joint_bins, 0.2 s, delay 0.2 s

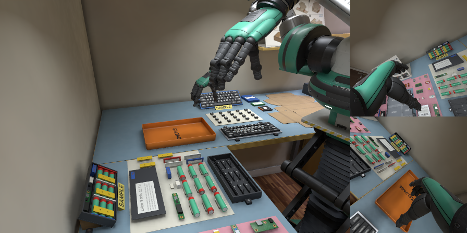R joints 20 146 -59 135 -140 -6 -105, 301 -451 172, 0 0 -100, 100 0 0, 86, tips 15 -12 123, 18 105 124, 4 72 118, -13 80 121, -27 92 108. L joints 97 13 -56 91 53 -110 60, 519 -9 408, 0 0 -100, -100 0 0, 96, tips 15 12 123, 21 -106 124, 4 -106 125, -13 -107 122, -28 -104 102. Torso joints 261. Base. Camera 833 347 531, -39 -82 -41, -90 44 -3

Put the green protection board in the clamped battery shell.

128 128 128 128 128 128 128 190 128 128 128 127 128 128 128 127 127 128 128 126 128 129 123 128 128 128 128 128 128 128 255 128 128 128 128 128 128 128 128 128 128 128 128 128 128 128 128 128 128 128
